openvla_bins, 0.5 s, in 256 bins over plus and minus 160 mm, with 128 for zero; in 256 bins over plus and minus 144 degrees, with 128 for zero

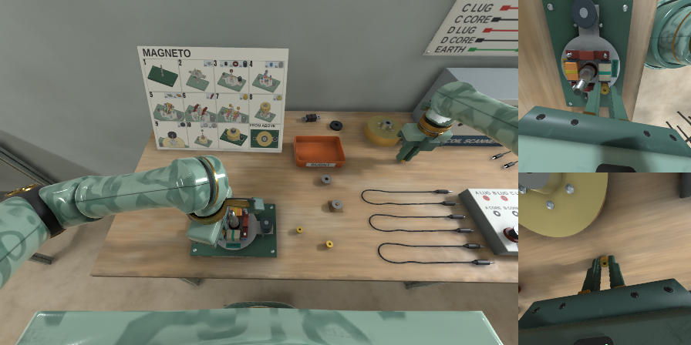R 463 -50 665, 0 57 82, 100 2 -2, 15. L -89 134 477, 1 57 82, -23 80 -55, 15. Base. Head 0 55. Camera 538, 0 -57 -82

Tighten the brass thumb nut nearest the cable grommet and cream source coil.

117 116 102 128 125 123 0 108 112 114 128 125 122 69 128 128 128 128 128
